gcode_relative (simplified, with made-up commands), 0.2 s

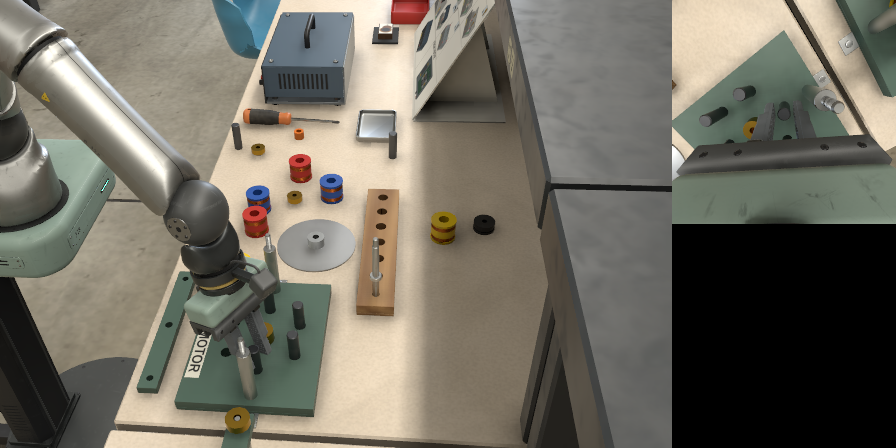R 527 -331 53, 22 -13 -97, -50 -86 0, 24. Camera 726 -932 782, -10 76 -64, 99 10 -4

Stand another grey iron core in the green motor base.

G91 G1 X0.0 Y0.0 Z0.0 A0.0 B0.0 C0.0 S29.8
